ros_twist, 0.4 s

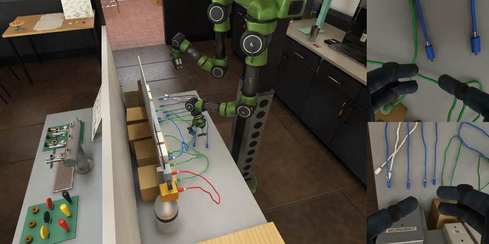R 306 -421 350, 0 18 -98, -19 97 18, 22, tips 0 -20 129, 12 19 130, -12 19 131. L 302 56 97, 18 1 -98, -73 67 -13, 23, tips 0 21 130, 12 -19 131, -12 -19 130. Base. Camera 657 1143 1229, -18 -73 -66, -97 26 -2

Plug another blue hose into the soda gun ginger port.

right_twist: {linear: {x: 0.001, y: -0.001, z: -0.001}, angular: {x: 0.00, y: 0.00, z: 0.00}}
right_gripper: {position: 0.023}
right_thumb: {thumb_x: 0.000, thumb_y: 0.000, thumb_z: 0.000}
right_index: {index_x: 0.000, index_y: 0.000, index_z: 0.000}
right_middle: {middle_x: 0.000, middle_y: 0.000, middle_z: 0.000}
left_twist: {linear: {x: 0.007, y: -0.013, z: -0.112}, angular: {x: 0.05, y: 0.23, z: 0.63}}
left_gripper: {position: 0.023}
left_thumb: {thumb_x: 0.000, thumb_y: 0.000, thumb_z: 0.000}
left_index: {index_x: 0.000, index_y: 0.000, index_z: 0.000}
left_middle: {middle_x: 0.000, middle_y: 0.000, middle_z: 0.000}
cmd_vel: {linear: {x: 0.000, y: 0.000}, angular: {z: 0.000}}
